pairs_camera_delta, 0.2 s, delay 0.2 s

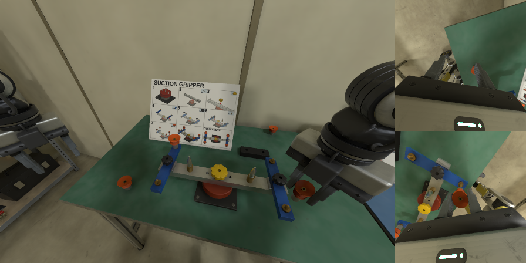R 221 123 275, 0 79 61, 52 53 -67, 31. L -382 77 361, 0 79 61, 65 -46 61, 68. Base. Head 5 38. Camera 454, 0 -79 -61

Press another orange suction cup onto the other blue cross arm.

R: position x=-1 y=+5 z=+0 rotation rx=-0.3 ry=-0.2 rz=+0.2 grip=-4 | L: position x=+0 y=+0 z=+0 | base forward=+0 left=+0 turn_left=+0.0
